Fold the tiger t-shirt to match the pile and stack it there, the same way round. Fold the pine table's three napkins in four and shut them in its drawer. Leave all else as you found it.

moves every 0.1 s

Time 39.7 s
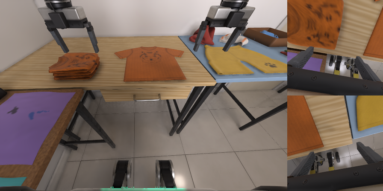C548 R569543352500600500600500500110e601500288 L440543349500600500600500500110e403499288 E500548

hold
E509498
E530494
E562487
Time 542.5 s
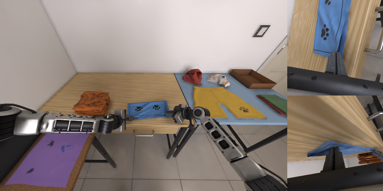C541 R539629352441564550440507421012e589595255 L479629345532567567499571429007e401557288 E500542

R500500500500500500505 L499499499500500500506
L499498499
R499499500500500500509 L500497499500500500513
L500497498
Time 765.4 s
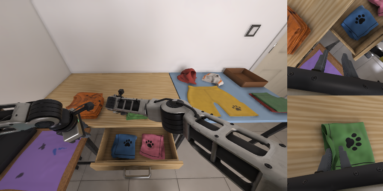C541 R478627359521582552595470509021e526559296 L437604307500596527552523418036e375534259 E500542

R497500500499500505500
R495501499499500507500
R492501498499500508500
R490501499499500508500
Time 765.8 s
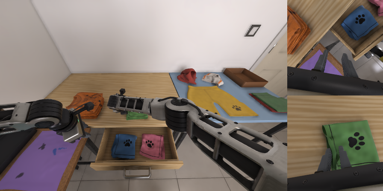C541 R476627359513585551597479509021e529559298 L437604307500596527552523418036e375534259 E500542

R488502498499500508500
R488502498500500508500
R489501498500500508500
R491500499499500508500
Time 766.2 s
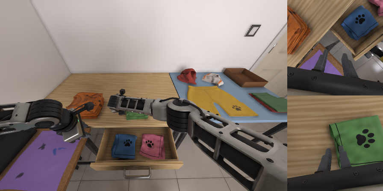C541 R471628358503586550599491509021e531560298 L437604307500596526552523418036e375534259 E500542

R493497499499500507500
R495494499499500506504
R496489499500500506500
R498486499500500505504
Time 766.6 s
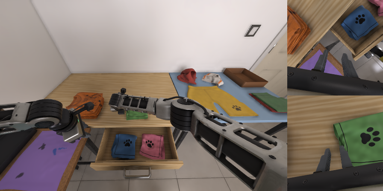C541 R468625357495587549600501509025e534560299 L437604307500596527552523418036e376534259 E500542

R501484498498500503500
R505483496496500501504e512490508
R510480495496500500500
R515478495496500499504
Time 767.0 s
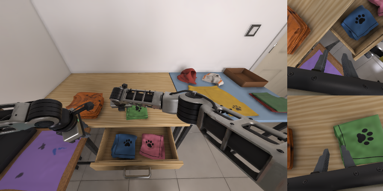C541 R470617355492589546599504509032e540556303 L437604307500596526552523418036e376534259 E500542

R519476494496500499500
R520476493496500500500
R513485496
R504495499
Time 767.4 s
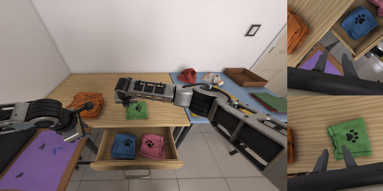C541 R478608353492591542599504509036e549553306 L437604307500596527552523418036e375534259 E500542

hold
hold
R510501503497500499500
R521503506494500498503
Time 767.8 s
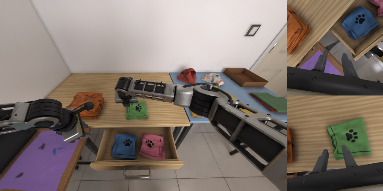C541 R479608353493591540600504509036e550553306 L437604307500596527552523418036e376534259 E500542

R525504508493500499500
R523505507493500499500
R520506506493500498500e508497501
R519508506493500498500e505497501 Le500496501
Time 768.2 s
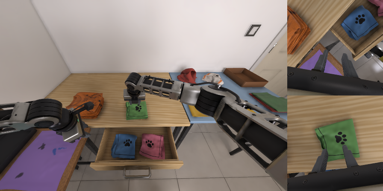C541 R489610357495595530600502509039e555552306 L437604307500596526552523418036e375534259 E500542

R518508506493500499500
R518509505492500499504
R516510504492500498500
R514510504493500498500
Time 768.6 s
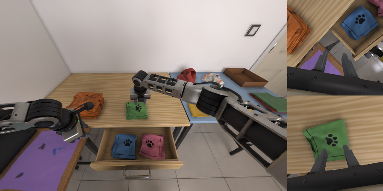C541 R497614359497598519600501508043e556553306 L437604307500596527552523418036e375533259 E500542

R512510504493500499500
R512512504493500499500
R511515503493500499500
R510518503494500499500
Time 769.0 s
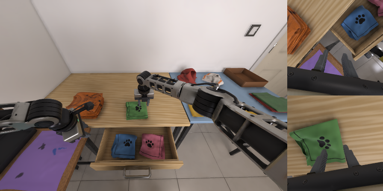C541 R502619361499600508600501509043e553554305 L437604307500596527552523418036e376533259 E500542

R508519503494500499500
R506518502494500499500
R503514500496500500500
R501510500
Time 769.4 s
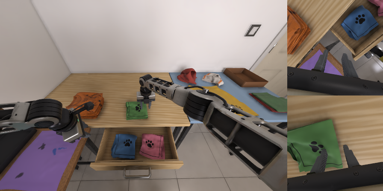C541 R505627361499600500600501509043e546556304 L437604307500596526552523418036e376533259 E500542

R500508500
R500507500
R500506500
R500505500
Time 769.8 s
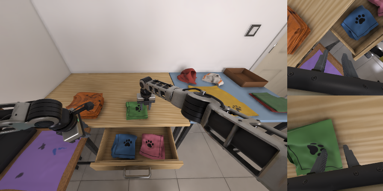C541 R505630361499600500600501508043e544557303 L437604307500596526552523418036e376533259 E500542

R500504500
R500503500
hold
hold
